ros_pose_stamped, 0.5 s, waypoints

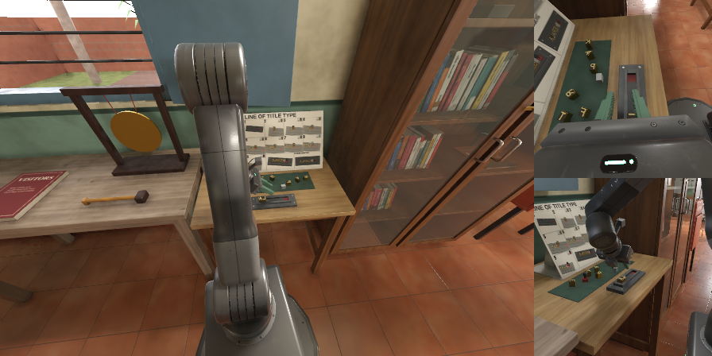R 433 -166 72, -5 -73 -69, -100 7 0, 31. Camera -88 -20 619, 72 -18 -67, -25 -97 0
pose: {position: {x: 0.4329, y: -0.1663, z: 0.0721}, orientation: {x: 0.627, y: -0.671, z: 0.271, w: 0.288}}
gripper: {position: 0.0314}

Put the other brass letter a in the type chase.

pose: {position: {x: 0.4964, y: -0.2859, z: 0.0591}, orientation: {x: 0.729, y: -0.547, z: 0.329, w: 0.247}}
